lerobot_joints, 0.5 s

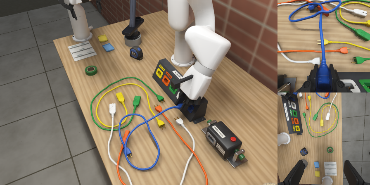R joints 44 -2 1 99 6 78 -3, 389 31 365, 0 13 -99, 73 -68 -9, 89. L joints -85 -3 59 149 60 33 -116, 438 454 82, 38 -30 -87, -62 -79 0, 27. Camera 1080 622 761, -63 -36 -69, -44 89 -6
{"right_j1.pos": 44.5, "right_j2.pos": -2.5, "right_j3.pos": 0.5, "right_j4.pos": 98.7, "right_j5.pos": 5.7, "right_j6.pos": 78.4, "right_j7.pos": -2.7, "right_grip.pos": 100, "left_j1.pos": -85.4, "left_j2.pos": -3.0, "left_j3.pos": 59.5, "left_j4.pos": 149.3, "left_j5.pos": 59.9, "left_j6.pos": 33.4, "left_j7.pos": -115.7, "left_grip.pos": 30}

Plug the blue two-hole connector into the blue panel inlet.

{"right_j1.pos": 44.5, "right_j2.pos": -2.4, "right_j3.pos": 0.5, "right_j4.pos": 98.7, "right_j5.pos": 5.7, "right_j6.pos": 78.4, "right_j7.pos": -2.7, "right_grip.pos": 100, "left_j1.pos": -85.7, "left_j2.pos": -2.7, "left_j3.pos": 58.8, "left_j4.pos": 149.6, "left_j5.pos": 60.0, "left_j6.pos": 33.4, "left_j7.pos": -116.8, "left_grip.pos": 0}
